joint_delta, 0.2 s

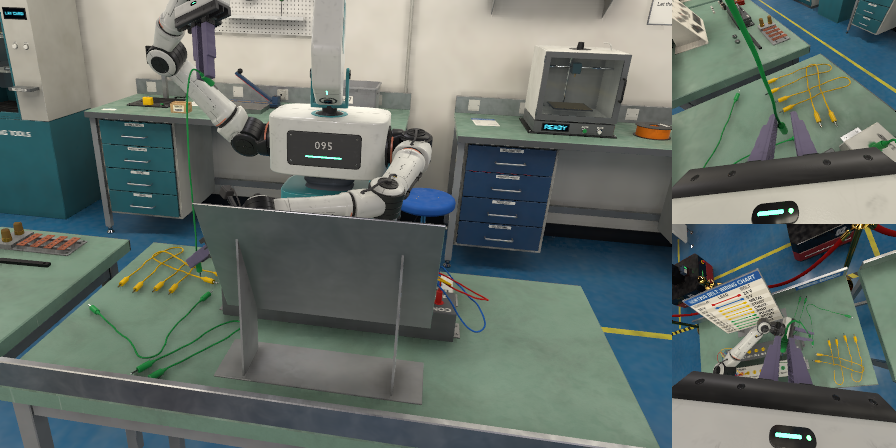R joints 157 40 -96 76 -56 108 69, 396 -216 555, 46 19 -87, -30 -89 -35, 12. L joints 81 -6 -81 54 -60 64 -61, 451 -244 127, -28 -71 -64, -93 36 1, 26. Torso joints 356. Base. Camera 1547 274 725, -91 -15 -39, -18 98 3

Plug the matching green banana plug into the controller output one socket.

R500500500500500500500488 L496505498506499498499500 B500500500
